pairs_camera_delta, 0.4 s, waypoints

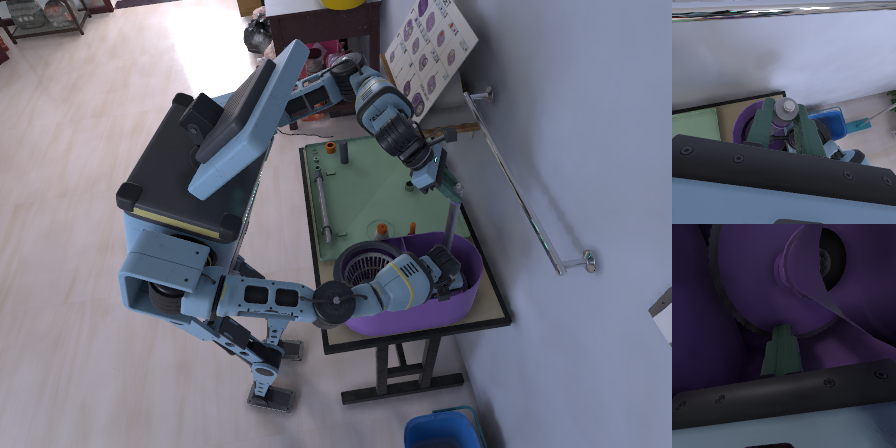R 294 211 1295, 15 53 83, 98 -22 -4, 0. L 279 -72 1045, 72 57 39, -27 76 -59, 24. Base. Camera 1959, -7 -63 -77

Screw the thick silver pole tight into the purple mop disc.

R: position x=+0 y=+1 z=+2 rotation rx=+0.0 ry=+0.0 rz=+0.0 grip=+1 | L: position x=+1 y=+0 z=+0 rotation rx=+2.0 ry=+23.1 rz=+28.2 grip=-24 | base forward=+0 left=+0 turn_left=+0.0
